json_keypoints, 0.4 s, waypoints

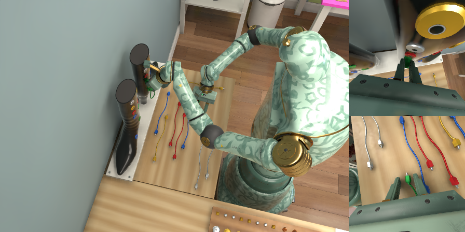R 391 -91 16, 6 57 -82, 99 -10 0, 34. L 623 -74 221, 54 -20 -82, -36 -93 -1, 12. Base. Camera 348 730 1459, 9 -47 -88, -97 -22 2
{"right": {"points": [383.5, -159.1, 114.2, 363.6, -88.1, 15.7, 417.6, -93.8, 15.7]}, "left": {"points": [558.2, -49.8, 319.0, 616.9, -89.0, 220.6, 628.5, -58.8, 220.8]}, "base": [0.0, 0.0, 0.000]}

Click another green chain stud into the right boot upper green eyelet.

{"right": {"points": [384.8, -159.9, 113.7, 364.7, -88.9, 15.3, 418.8, -94.5, 15.2]}, "left": {"points": [555.8, -49.1, 317.8, 617.3, -83.0, 219.9, 624.5, -64.3, 220.0]}, "base": [0.3, -0.1, -0.001]}
